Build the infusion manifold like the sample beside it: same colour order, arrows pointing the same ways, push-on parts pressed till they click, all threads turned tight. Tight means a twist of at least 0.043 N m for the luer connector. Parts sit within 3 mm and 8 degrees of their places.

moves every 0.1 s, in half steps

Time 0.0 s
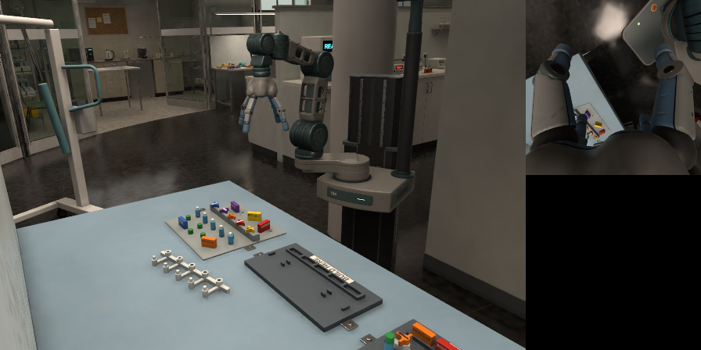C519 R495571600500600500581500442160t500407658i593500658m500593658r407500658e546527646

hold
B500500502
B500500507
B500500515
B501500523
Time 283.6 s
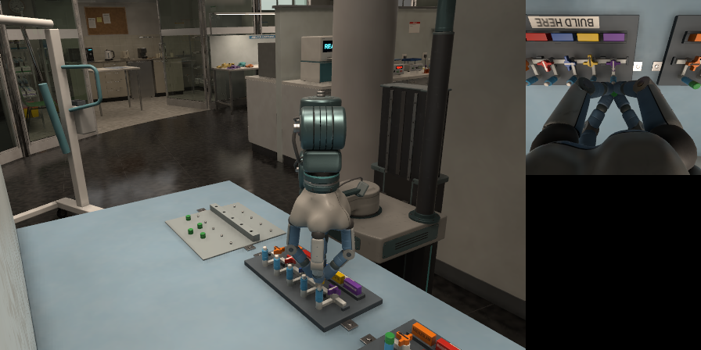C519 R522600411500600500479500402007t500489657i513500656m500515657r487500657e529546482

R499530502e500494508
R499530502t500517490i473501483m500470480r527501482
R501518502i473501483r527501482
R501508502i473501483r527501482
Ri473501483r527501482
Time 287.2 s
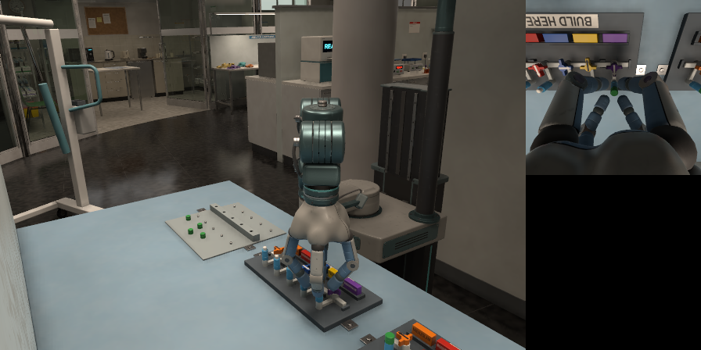C519 R522606411500600500479500402029t500476657i524500657m500524657r477500657e529545483

R500488500
R497476503
R492464509e493502504
R477462526500498500500t500502499i495500498m500495498r504500498e481498520
R455470551500496500500t500511495i481500491m500481491r518500491e470486545
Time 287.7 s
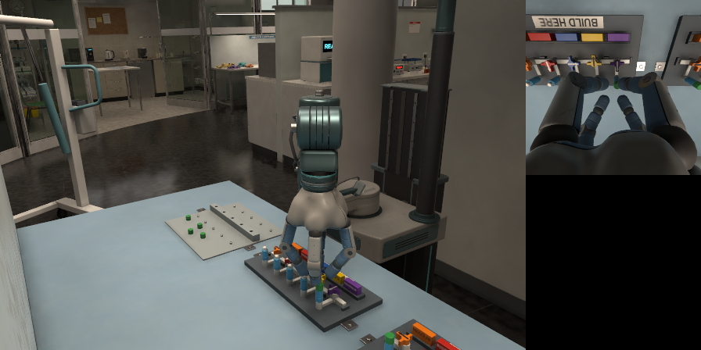C519 R520599413500600500480500402027t500477657i523500657m500523657r477500657e528545484

R437480574500494500500t500503499i493500498m500493498r506500498
R426492585500492500500t500511495i483500491m500482491r518500491
R421498591502492499500t500498501i501500501m500501501r498500501e467468585
R420500594502490499500t500507496i488500493m500488493r511500494
R422500593500490500500t500493503i507500504m500506503r493500504
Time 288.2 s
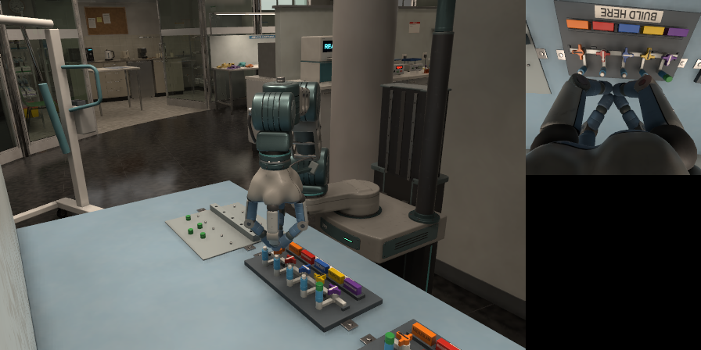C519 R501597435500600500487500401007t500485653i510500653m500511653r489500652e519538505

R419500592500490500500t500500501i497500499m500496498r503500499
R419500592500490500500t500496503i504500503m500503502r496500503
R419500592502488499500t500503499i495500498m500495498r504500498
R419500592502488499500t500496503i509500504m500508504r492500504
R419500592502490499500
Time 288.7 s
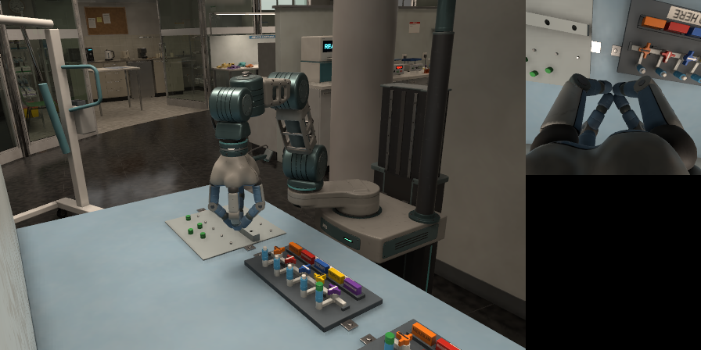C519 R479597459500600500497500400011t500483655i512500654m500513655r487500654e512534523

R421500591500492500500i508500503
R419500592500492500500t500499500
R422502589501492502500
R432508577501494502500
R447514560500496500500r499500500
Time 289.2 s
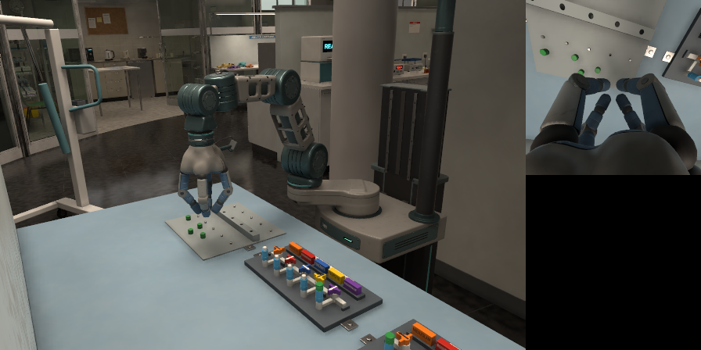C519 R461597480500600500504500400021t500480657i520500657m500520658r480500657e507533536

R466522540
R483522520
R494516508
R498510501
hold
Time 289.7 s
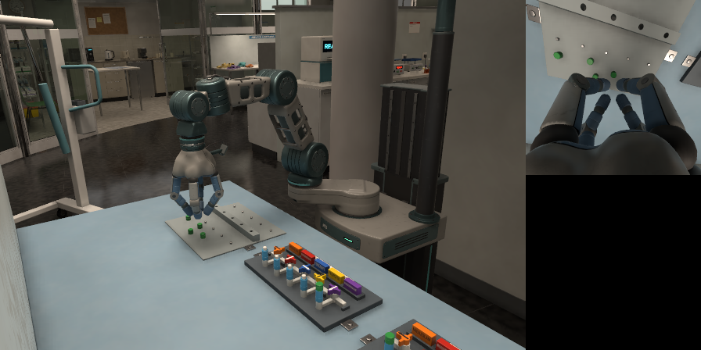C519 R454602488500600500505500400022t500480657i520500657m500520658r480500657e505534539

hold
R500500500
hold
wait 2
R506522505
R509544508
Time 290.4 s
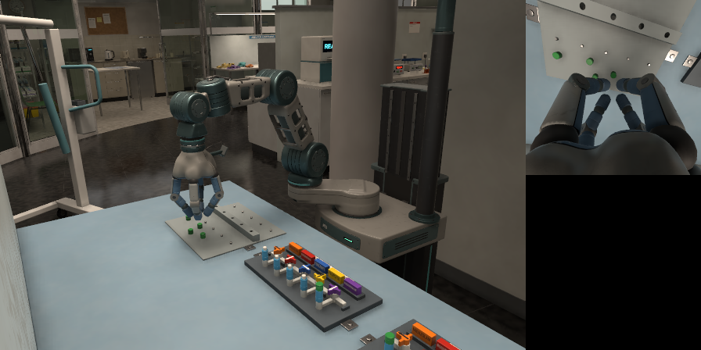C519 R455604488500600500505500400022t500480657i520500657m500520658r480500657e505534539

R506556506
R503554503
R502546501
R501534502
R500522500
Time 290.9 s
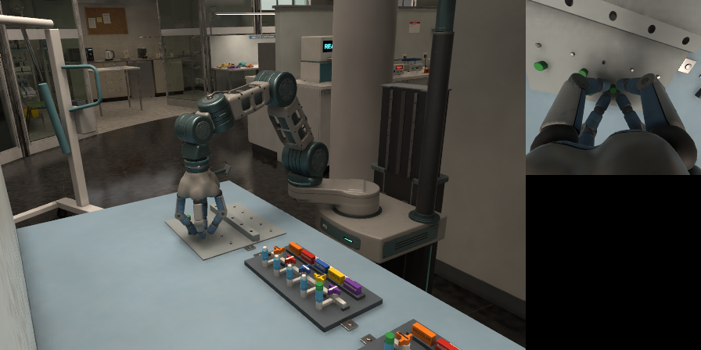C519 R456616489500600500505500400022t500480657i520500657m500520658r479500657e505535539

R500512500t500504500i495500500m500494500r505500500
R500506500
Rt500505500i495500500m500494500r505500500
Rt500505500i495500500m500494500r505500500
Rt500501500i495500500m500499500r505500500
